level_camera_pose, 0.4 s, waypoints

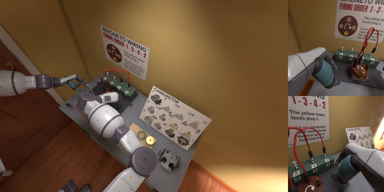R -155 803 523, 6 85 52, 99 -12 9, 14, tips 21 34 154, 23 83 155, 9 54 93. L -405 820 607, 60 79 -10, -20 3 -98, 14, tips 21 -34 153, 23 -83 155, 9 -54 93. Base. Camera 953, 6 83 56, 100 -8 0
R461701381506585552599488509014t500500500i500500500m500500500 L399705402560579490480503402014t500500500i500500500m500500500 B500500500

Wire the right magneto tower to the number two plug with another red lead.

R466708360515597520591478537014m500500499 L395705403524597501469509405014i500500501
